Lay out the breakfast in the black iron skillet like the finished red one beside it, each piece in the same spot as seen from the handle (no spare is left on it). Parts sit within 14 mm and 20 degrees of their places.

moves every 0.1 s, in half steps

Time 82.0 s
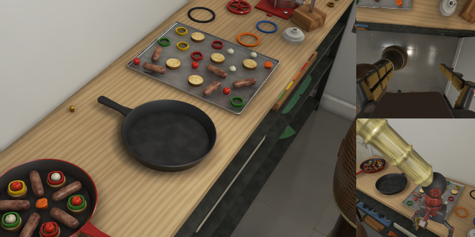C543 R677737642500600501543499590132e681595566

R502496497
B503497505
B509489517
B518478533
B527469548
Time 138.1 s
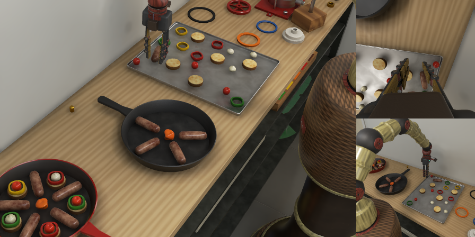C543 R500778639500600499405500532041e576646600

R503504600502484501500
R504508586502486501500
R504514568502488501500
R503516550502492501500
R503516530502494501500
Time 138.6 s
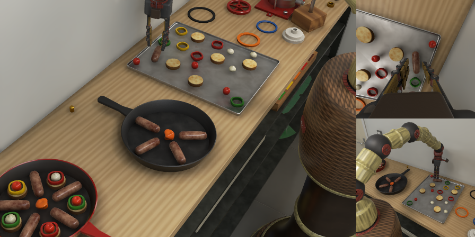C543 R500781661500600499402500521041e576657612

R502514513502496501500
R502506501
hold
hold
hold
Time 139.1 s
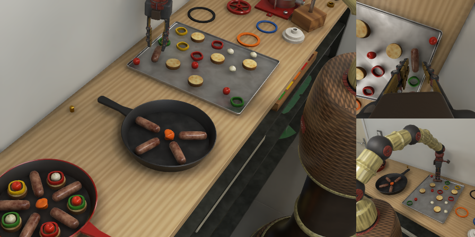C543 R500784663500600500402500519041e576660613

hold
hold
R504496493
hold
hold
hold
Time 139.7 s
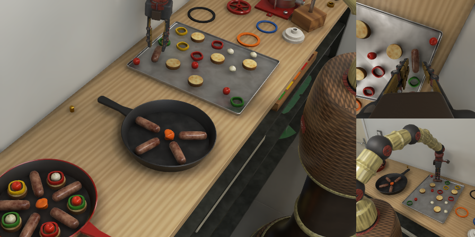C543 R501784663500600500402500519041e576659613

hold
R502502497
R502508497
R505518496
R504524498500502500500
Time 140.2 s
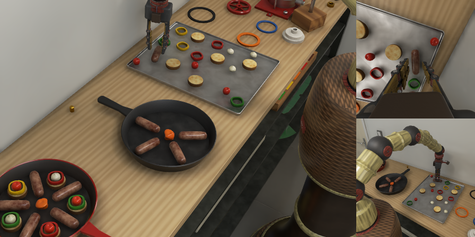C543 R501787662500600500402500519041e576661613

R504526498
R504524498
R504514498
R502506497500500500482
R501500498
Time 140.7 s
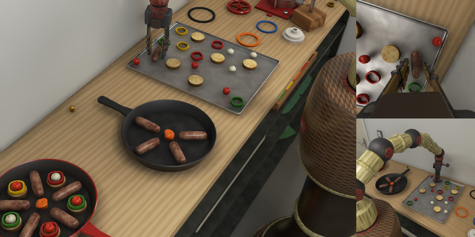C543 R501793662500600500402500520041e575666613

R502500497
hold
R504496498
hold
hold
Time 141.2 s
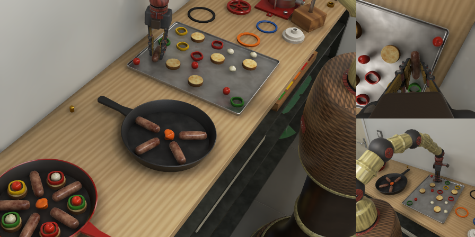C543 R501793662500600499402500520027e575666614

hold
hold
R502486497
R502474497
R502456497502500501500
R504442489
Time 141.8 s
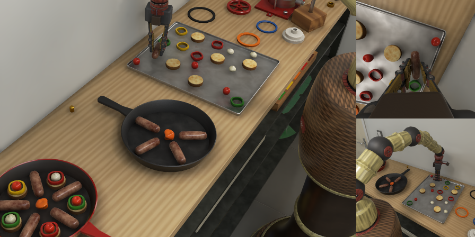C543 R501789662500600500402500520027e575663613

R509436461
R518444431
R522460408
R523474399498502499500
R523486395
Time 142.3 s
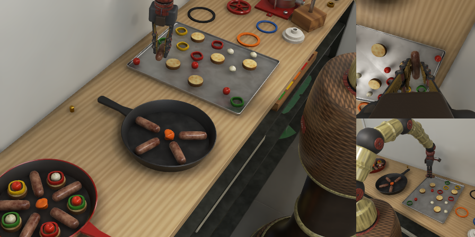C543 R505777641499600500402499521027e578644602

R522490397498502499500
R525494396
R525496396498502499500
R525494396
R523494395500502500500
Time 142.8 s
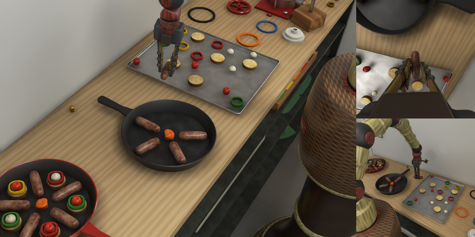C543 R510777616500600500402499522027e580633588

R523496395
R525498396498502499500
R524500398
R523502399
R523506407498502499500
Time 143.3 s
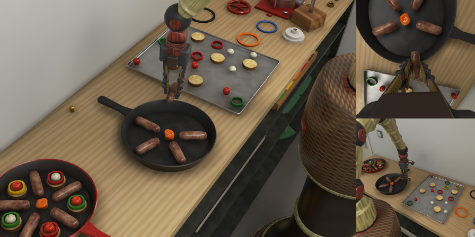C543 R516778586500600500403500524027e581627573

R519508418
R516514435
R511516453500500500500
R508516475
R504514489
